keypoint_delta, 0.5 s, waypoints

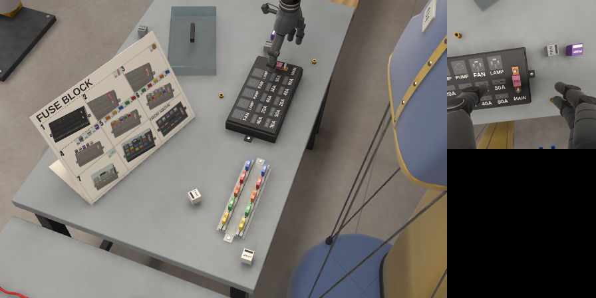R 191 1144 1194, 0 100 0, 53 0 85, 131, tips 0 -78 177, 15 75 178, -15 75 178. Base. Camera 1251, 0 81 58, 100 0 0

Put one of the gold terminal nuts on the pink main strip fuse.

R562508525463499602534501398t500514500i500479500m500479500
